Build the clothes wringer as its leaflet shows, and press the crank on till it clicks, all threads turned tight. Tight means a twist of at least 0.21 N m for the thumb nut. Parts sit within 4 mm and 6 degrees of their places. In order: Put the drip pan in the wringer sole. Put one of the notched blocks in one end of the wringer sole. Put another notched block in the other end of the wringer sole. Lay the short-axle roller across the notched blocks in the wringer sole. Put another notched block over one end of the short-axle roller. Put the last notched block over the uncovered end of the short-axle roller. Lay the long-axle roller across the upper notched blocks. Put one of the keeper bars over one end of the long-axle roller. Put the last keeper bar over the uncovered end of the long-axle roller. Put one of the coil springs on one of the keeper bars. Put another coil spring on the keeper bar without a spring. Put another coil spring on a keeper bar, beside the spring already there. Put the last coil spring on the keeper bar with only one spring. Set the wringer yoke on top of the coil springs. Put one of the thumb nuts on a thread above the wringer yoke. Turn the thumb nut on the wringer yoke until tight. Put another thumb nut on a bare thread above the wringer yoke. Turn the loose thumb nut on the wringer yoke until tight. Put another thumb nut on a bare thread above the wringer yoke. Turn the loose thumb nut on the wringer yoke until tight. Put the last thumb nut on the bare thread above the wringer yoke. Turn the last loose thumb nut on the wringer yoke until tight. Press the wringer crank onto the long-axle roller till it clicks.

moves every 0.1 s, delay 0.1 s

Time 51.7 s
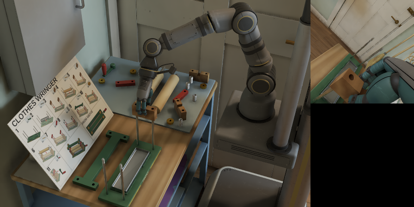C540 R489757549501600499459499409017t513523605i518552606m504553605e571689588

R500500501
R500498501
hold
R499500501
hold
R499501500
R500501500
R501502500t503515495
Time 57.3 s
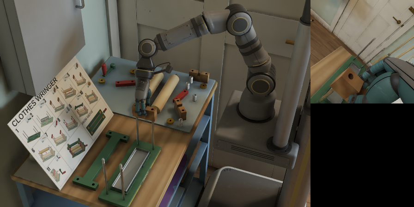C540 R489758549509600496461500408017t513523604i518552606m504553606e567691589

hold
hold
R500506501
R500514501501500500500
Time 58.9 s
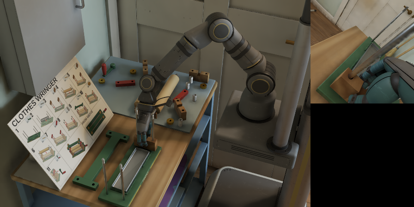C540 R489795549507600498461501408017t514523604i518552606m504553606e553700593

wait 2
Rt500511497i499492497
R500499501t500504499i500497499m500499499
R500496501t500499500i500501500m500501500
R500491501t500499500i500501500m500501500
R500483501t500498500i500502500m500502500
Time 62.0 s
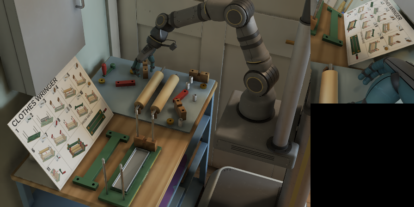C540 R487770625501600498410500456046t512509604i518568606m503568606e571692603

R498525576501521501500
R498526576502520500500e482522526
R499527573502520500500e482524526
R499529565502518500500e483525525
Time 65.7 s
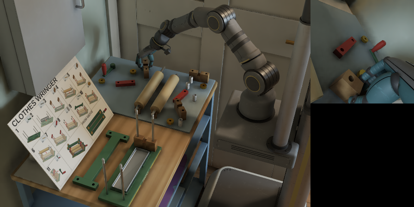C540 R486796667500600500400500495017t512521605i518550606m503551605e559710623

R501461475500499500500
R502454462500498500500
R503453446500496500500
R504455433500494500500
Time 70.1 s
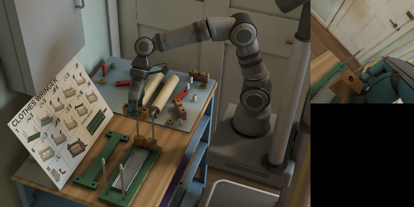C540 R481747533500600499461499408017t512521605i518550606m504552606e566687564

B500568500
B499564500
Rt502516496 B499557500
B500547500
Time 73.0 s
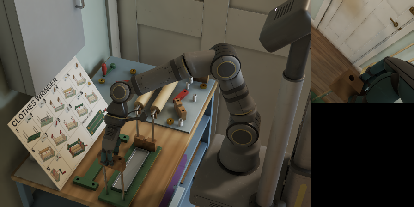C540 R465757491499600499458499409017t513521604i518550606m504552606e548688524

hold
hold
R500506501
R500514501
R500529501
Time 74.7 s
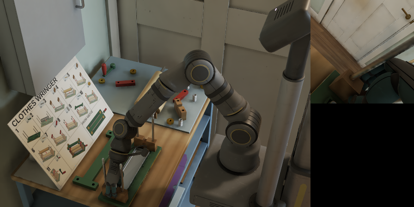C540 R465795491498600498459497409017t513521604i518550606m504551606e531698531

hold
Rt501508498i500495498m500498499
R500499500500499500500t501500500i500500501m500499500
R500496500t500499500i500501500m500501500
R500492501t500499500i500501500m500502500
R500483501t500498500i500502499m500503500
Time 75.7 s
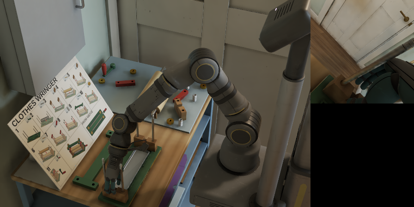C540 R465788491498600498460497408031t513515604i518559606m504559606e534695529

R502447506500502500500t500493500i500509500
R504440512500504500500t500498500
R506436519500506500500
R510437531500510500500
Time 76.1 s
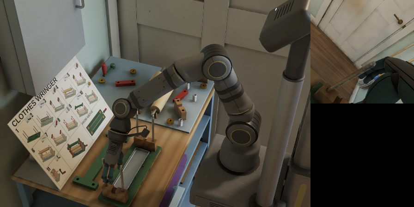C540 R465772493497600498458497409052t513507604i518571606m504571605e543690527

R514443543500514499500
R518456558500519499500
R522469568500523499500
R524481577500526499500
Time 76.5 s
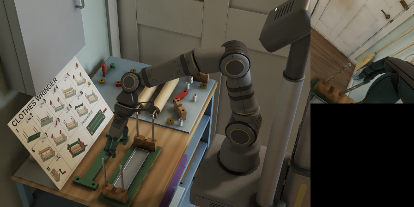C540 R470755506497600498445497417052t513507604i518571606m504571605e556686524

R526489582500528499500
R527494585500528499500
R528496586500528499500
R528499586500528499500
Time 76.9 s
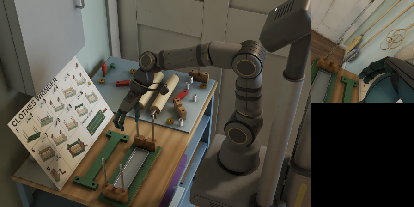C540 R477751530497600499423497436052t513507605i518571606m504571605e566684522

R527503586501529499500
R527511584501528499500
R526518582501528499500
R526527580500527499500
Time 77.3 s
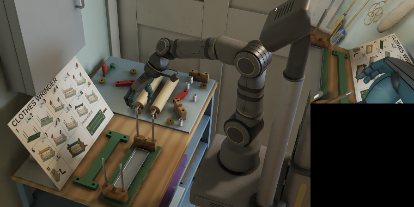C540 R486752556498600499408498462052t513507605i518571606m504571605e569684522

R525534579500527499500
R525538578500526499500
R524540578501526499500
R524541577501526499500
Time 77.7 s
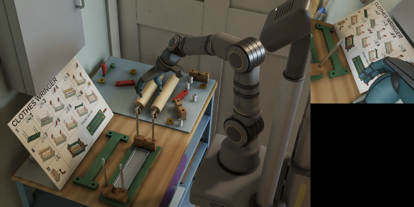C540 R494762580498600499401498489052t513507605i518571606m504571605e565685528

R524542577501526499500
R524543576500526499500
R524544574500525499500
R521543567501522499500
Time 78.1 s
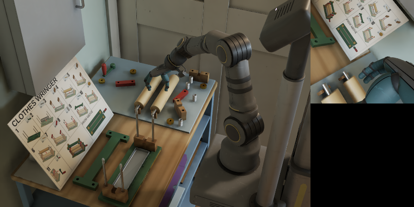C540 R501774603499600499401499516052t513507605i518571606m504571605e557688539

R518541557501519500500
R513535542501514500500
R508528528501510500500
R504518516
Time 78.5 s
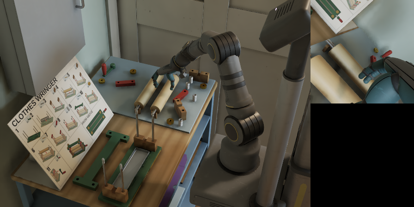C540 R507787620499600499406500535052t513507605i518571606m504571605e552694552

hold
hold
hold
hold
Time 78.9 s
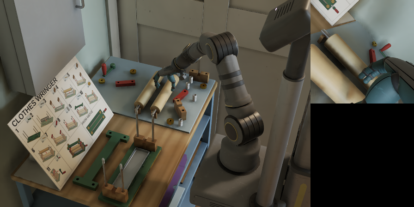C540 R508790623500600500407500538052t513507605i518571606m504571605e551697555

hold
hold
R499499499
hold
hold
R499500499
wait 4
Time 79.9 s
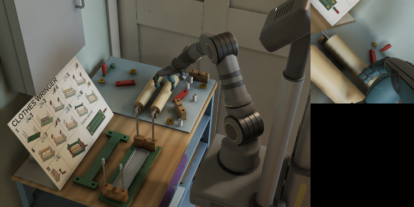C540 R507790622500600500407500538052t513507605i518571606m504571605e551697555

R500504500
R501508499
R501516499
R500522499
R500523500
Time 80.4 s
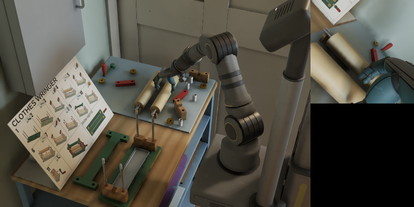C540 R508793622500600500407500538052t513507605i518571606m504571605e551697556

R500521500
R500513500
hold
hold
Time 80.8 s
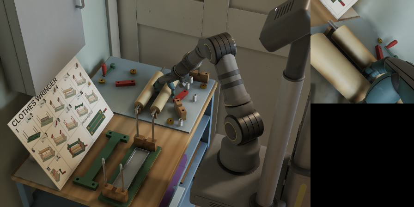C540 R507799622500600500407500538052t513507605i518571606m504571605e550700559

hold
hold
Rt500506500i500496500m500495500
hold
Ri500496500m500495500
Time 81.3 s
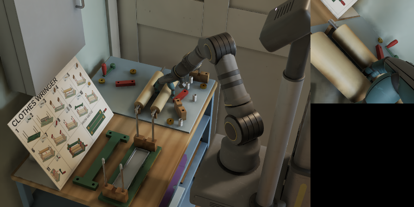C540 R508799622500600500407500538047t513509605i518569606m504569605e550700559

Rt499504500i500495500m500495500
Rt499504500i500495500m500495500
Rt500499500i500495500m500495500
Rt500501500i500499500m499500500
Rt501509499i500495499m500498499
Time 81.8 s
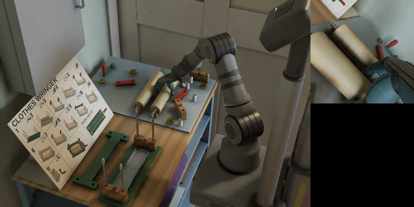C540 R507799622500600500407500538039t513512605i518564606m503564605e550700559

Rt501518497i499490498m500496499
Rt501522495i499487497m500493498
R500498500t501520495
R500494501t501521495i500485497m500492498
R499487499
R497476497
R492464490
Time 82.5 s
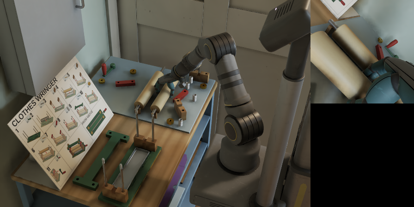C540 R508798622500600500407500538035t513515604i518563605m503564605e550700559

R486452482499500499500
R478444471499500498500
R472440460499500497500
R467439450499500496500
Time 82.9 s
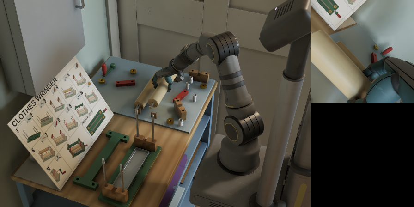C540 R504786618500600500407500538035t512515604i518562606m503564605e551694551

R465440443498500496500
R465441438498500496500
R467442435498501496500
R469445433498501496500
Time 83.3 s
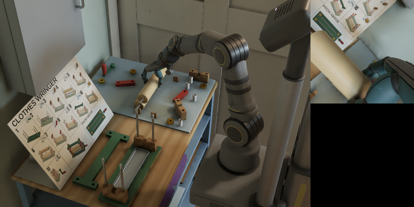C540 R494769602504600498407505538035t512515604i518562606m503564605e556687536

R471450430498501496500
R473459426498501496500
R475468421498501496500
R478477417498500496500
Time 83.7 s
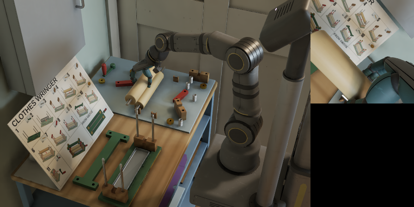C540 R485753581508600496408509538035t512515604i518562606m503564605e564685526

R481484414498500496500
R484490412498500495500
R487495412498501495500
R491503415498501496500
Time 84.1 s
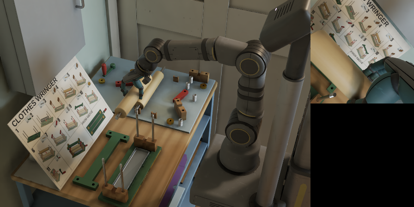C540 R479748555513599495409514538035t512515604i518562606m503564605e570684522

R494513421498501496500
R497526433
R498537448498500498500
R499546465
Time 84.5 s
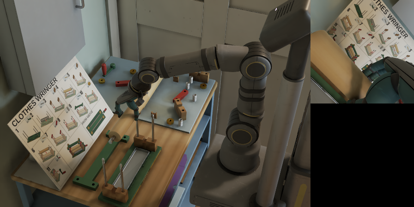C540 R476751530517598493410519539035t512515604i518562606m503564605e570684520

R499550480499500499500
R500552490
R500552496
R501549499
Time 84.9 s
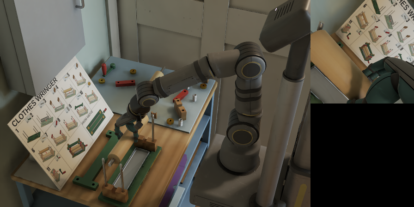C540 R476766521519598492410520539035t512515604i518562606m503564605e564684520

R501544501
R501536501
R500527501
R500517501
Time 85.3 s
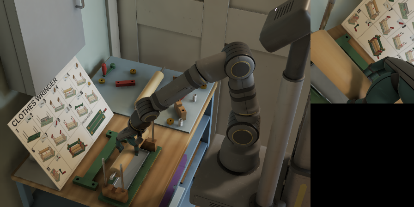C540 R476780520519598492410521539035t512515604i518562606m503564605e557685522

hold
R500502501
Rt503520496m501491498
hold
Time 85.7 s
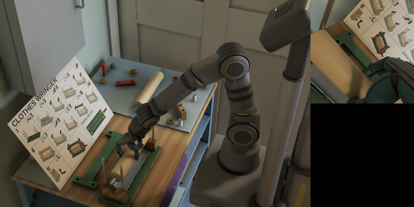C540 R476785520519598492410520539035t512515604i518562606m503564605e554686522

hold
hold
hold
R500498501
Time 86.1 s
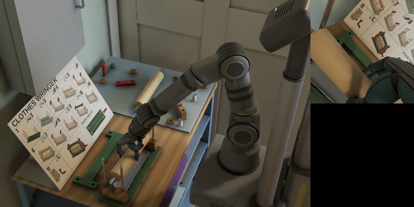C540 R476785520519598492410520539035t514515605i518562606m504563605e554686522

hold
hold
R500501501503498499500
R500503500505497497500
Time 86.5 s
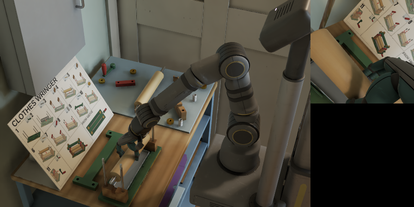C540 R476785521519598492410520539035t514515605i518562606m504563605e554686522

R500505500
R500505500t501521495
R500507501
R500509501501500500500
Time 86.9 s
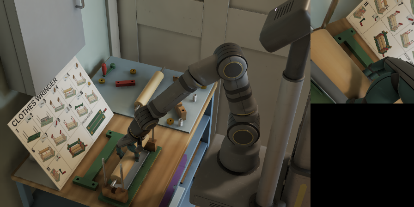C540 R476787521521598497410521537035t514515605i518562606m504563605e552687522

R500514501
R500517500
R500518500
R500515501
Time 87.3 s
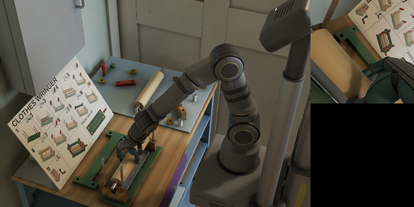C540 R476791521522598498410521537035t514515605i518562606m504563605e549687522

R500509500
R500504501
hold
hold
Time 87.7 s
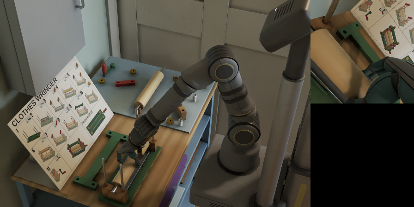C540 R476795521522598498410521537035t514515605i518562606m504563605e547688522

hold
R500500501t500511498i499493499m500496499
R500499501t500499500i500500501m500499500
R500496501500499500500i500501500m500501500
R500491501t500499500i500502500m500502500
R500482501t500499500i500502499m500502500
R500472503t500498500i500502500m500503500
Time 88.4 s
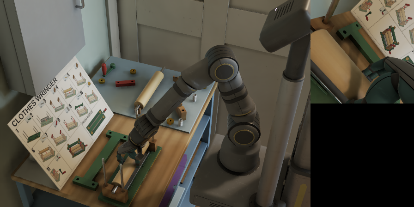C540 R476794521522598498409521537040t514512605i518565606m504565606e547688522

R498462509t500493499i500508499m500508499
R497454516t499492499i499511499m500509499
R495448528t499494500i499508500m500506500
R493445538i500502500
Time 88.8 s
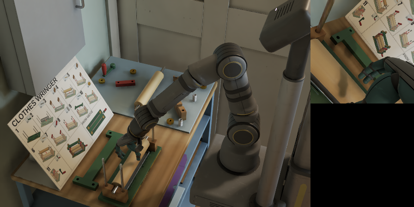C540 R476785523521598498409520537053t513507604i518572605m504573605e553686523

R493444548500498500500i500499500
R494445554
R497448558500496501500i500499500
R500453560500495501500
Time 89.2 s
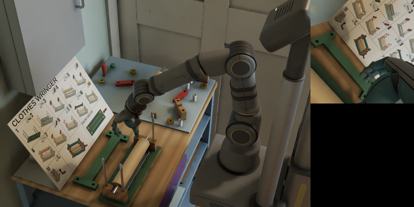C540 R474768535521598498409520536058t513504604i518575605m504575606e560685523

R505465562500493502500
R511479563500492503500
R518499564500490503500
R524515564500488504500
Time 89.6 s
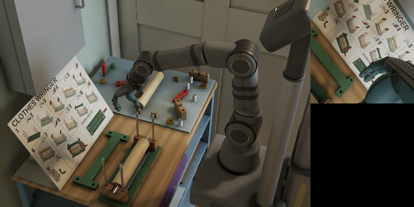C540 R474756553519598499407519530058t513504605i518574605m504575606e562685524

R531527562500486504500
R538533559500485505500
R545535554500483506500
R550536550500482506500
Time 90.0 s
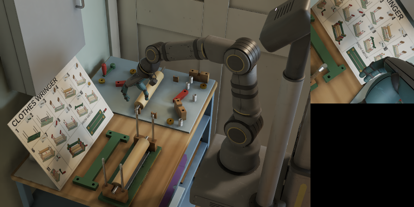C540 R483762572515599500403515517058t513504605i518574605m504575606e561685527

R555536545500481507500
R559535541499480507500
R562535536499479507500
R562535531498479506500
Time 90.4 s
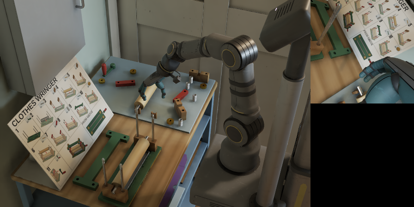C540 R499773587508600502400509498058t513504605i518574605m504575606e560686533

R557535525498481506500
R549533520498484505500
R537528514498488503500
R525522509499492502500
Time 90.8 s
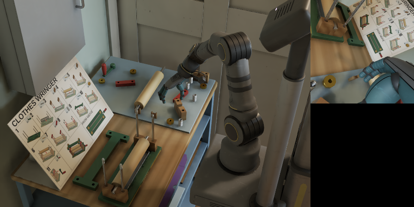C540 R516783595501600501402502478058t513504605i518574605m504575606e558689544

R514514505
hold
hold
hold
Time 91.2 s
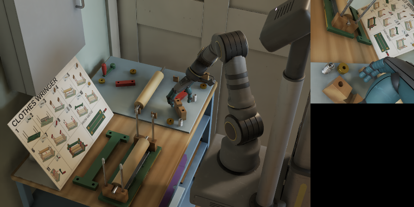C540 R523789597499600500404499471058t513504605i518574605m504575606e557692549

R500500500
hold
R500500500
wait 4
R500504500t500505500i500494500m500494500
R500508500t500511500i500489500m500489500
R500515500t500512500i500489500m500488500
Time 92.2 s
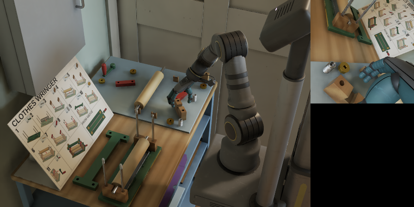C540 R523790597500600500404500471053t513506605i518571605m504572606e557692549

R499520500t500503500i500498500m500499499
R499521500t501509499i500494499m500497499
R500518500t500502500i500498500m499497500
R500512500t500504500i500496500m500497500
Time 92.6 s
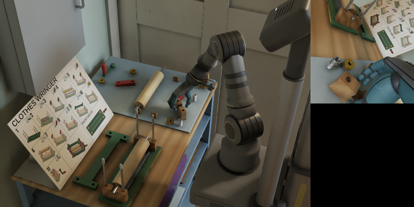C540 R523795597500600500404500471035t513516604i518562605m504565605e556694552

Rt500511498i500492499m500494499
Rt499500500i500501500m500499500
Rt500497500i500502500
hold
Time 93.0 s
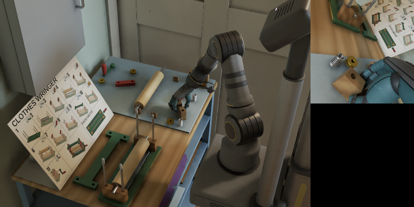C540 R523798597500600500404500471025t513521604i518559605m504560605e556695554

hold
Rt500502500i500498500m500497500
Rt500505500i500496500m500495500
Rm500495500
R499499500500499500500t500504500i500496500m500495500
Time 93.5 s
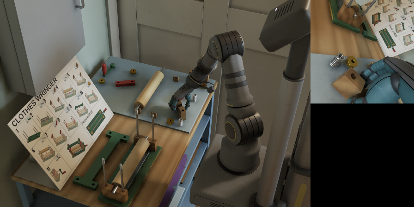C540 R523798597500600500404500471027t513519604i518559605m504559605e556695554

Rt500503500i500496500m500495500
R499500500500500500500t500503500i500496500m500495500
R500500500500500500500t500499500i500496500m500500499
Rt500501500i499500500m500499499
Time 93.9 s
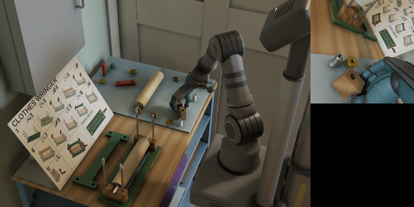C540 R523797597500600500404500471020t513522604i518555605m503554606e556695554

Rt500506499i500498499m500497499
Rt501512497i500495498m500495499
R500497500t501514496i500492498
R499492500m500495498
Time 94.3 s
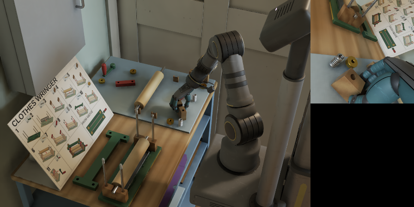C540 R523797597500600500404500471018t513523604i518554605m503554605e556695554

R498482498500499500500m500494498
R496472494500497500500
R492460486500494500500
R488452478500490500500
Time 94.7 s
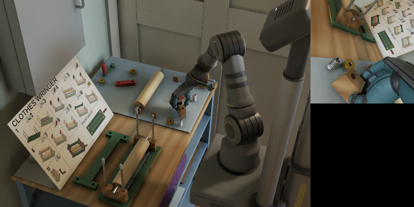C540 R523794597500600500405500470017t513524604i518554605m503553605e556693552

R482448468500486500500
R478447460500483500500
R474449453499480500500
R472451448499479500500
